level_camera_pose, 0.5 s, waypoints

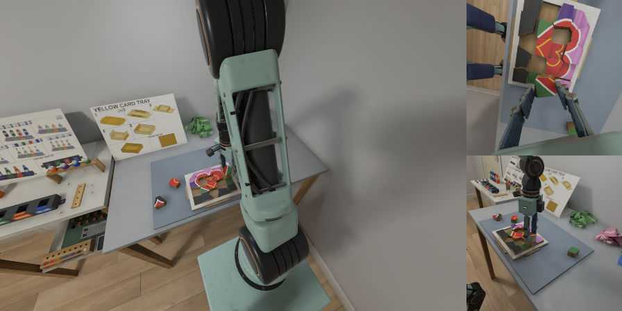R -23 608 451, 0 100 1, -76 0 65, 53. Base. Camera 705, 0 75 66, 100 0 0
R494652363500600501424500565053 B500500500

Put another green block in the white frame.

R487653351500600500448500586044
